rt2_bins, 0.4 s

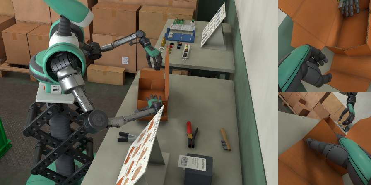R 491 -102 2, 13 41 -90, 1 91 42, 72, tips 83 59 94, 30 138 103, 4 153 102, -18 145 97, -43 125 83. L 564 249 123, 13 -3 -99, -50 86 -10, 31, tips 15 -24 124, 21 -70 126, 4 -70 126, -13 -71 122, -28 -72 109. Base. Camera 157 -1586 993, 15 86 -49, 99 -16 2

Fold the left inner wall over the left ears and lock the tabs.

0 128 128 128 128 128 128 54 128 128 128 120 136 120 128 128 128 128 128 128 134 128 129 128 173 118 119 169 218 174 128 128 128 128 128 128 128 128 128 128 128 128 128 127 128 128 128 128
